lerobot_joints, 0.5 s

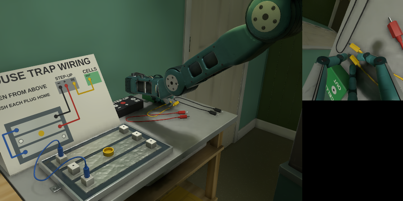R joints -12 45 34 -81 -87 -79, 631 -91 21, 15 -63 -76, -17 74 -65, 28, tips 0 -23 152, 19 11 152, -19 11 152. Torso joints 677. Camera -305 535 510, 80 -46 -40, -50 -87 0
{"j1.pos": -11.9, "j2.pos": 45.0, "j3.pos": 34.1, "j4.pos": -80.7, "j5.pos": -87.0, "j6.pos": -79.3, "grip.pos": 19, "thumb_x.pos": 0.0, "thumb_y.pos": -23.4, "thumb_z.pos": 152.0, "index_x.pos": 19.0, "index_y.pos": 11.0, "index_z.pos": 151.9, "middle_x.pos": -19.2, "middle_y.pos": 11.1, "middle_z.pos": 151.9, "t1.pos": 676.5}

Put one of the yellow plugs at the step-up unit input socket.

{"j1.pos": -11.9, "j2.pos": 45.0, "j3.pos": 33.7, "j4.pos": -80.6, "j5.pos": -86.8, "j6.pos": -79.0, "grip.pos": 7, "thumb_x.pos": 0.0, "thumb_y.pos": -13.1, "thumb_z.pos": 152.7, "index_x.pos": 11.4, "index_y.pos": 6.9, "index_z.pos": 152.3, "middle_x.pos": -11.5, "middle_y.pos": 7.0, "middle_z.pos": 152.3, "t1.pos": 676.4}
